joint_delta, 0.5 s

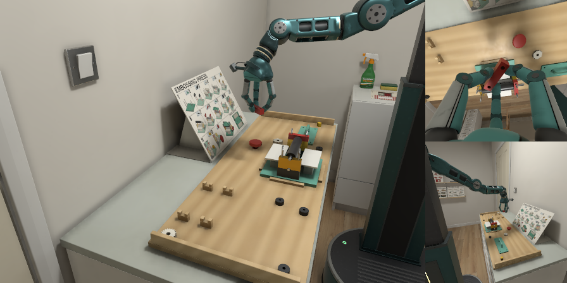R joints 74 52 34 25 -54 138, 282 -574 213, 0 0 -100, -76 65 0, 26, tips 0 -14 154, 22 12 153, -22 13 153. Torso joints 841. Base. Camera 1220 -318 528, -83 -37 -42, -40 92 -1

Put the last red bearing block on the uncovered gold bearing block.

R512483542509474498485t500524486i492495497m508495497 B554500500
